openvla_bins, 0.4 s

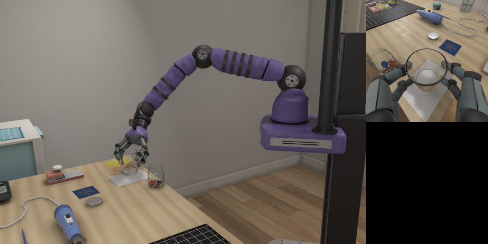R -207 146 1336, -19 78 -60, -97 -5 24, 58, tips 19 -37 146, 18 37 146, -18 35 146, -18 -35 146. Camera 1297, -3 -97 -25

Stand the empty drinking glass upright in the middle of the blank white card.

127 142 133 123 129 129 87 128 128 128 128 128 128 128 128 128 128 128 128
